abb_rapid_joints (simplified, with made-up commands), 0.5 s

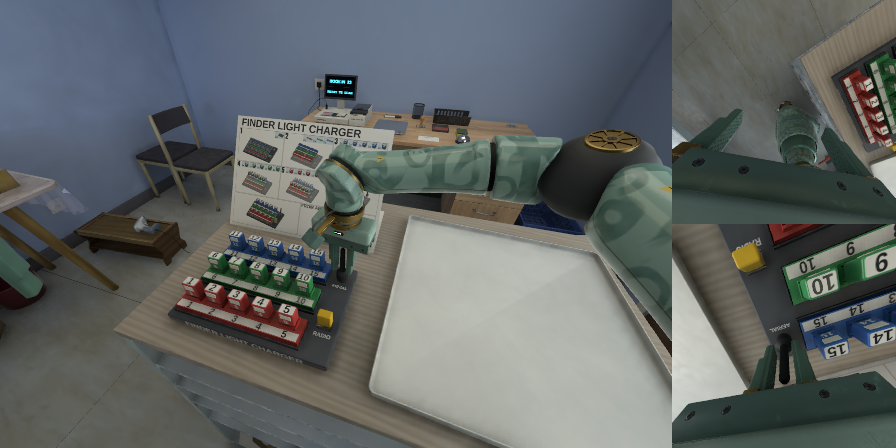R joints 108 17 -106 84 -107 92 -113, 533 -64 71, 0 1 -100, 50 86 1, 22. L joints -10 108 37 119 153 -118 99, 380 377 231, 0 0 -100, 34 -94 0, 110. Torso joints 283. Base. Head -7 39. Camera 174 -10 470, 78 -9 -62, -11 -99 0
T_ROB_R: MoveAbsJ [108.1,17.3,-106.4,83.9,-107.4,91.7,-112.7], v10, fine, tool0;
T_ROB_R: g_MoveTo 22.2;
T_ROB_L: MoveAbsJ [-10.1,107.8,37.4,118.8,152.8,-118.5,98.6], v10, fine, tool0;
T_ROB_L: g_MoveTo 110.0;
Set_torso [282.8];
Set_base [0.0,0.0,0.0];
Set_head [-6.5,38.6];

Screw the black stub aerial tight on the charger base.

T_ROB_R: MoveAbsJ [110.0,16.7,-109.3,83.9,-104.0,89.0,-154.6], v30, fine, tool0;
T_ROB_R: g_MoveTo 0.2;
Set_base [0.0,-0.2,0.0];
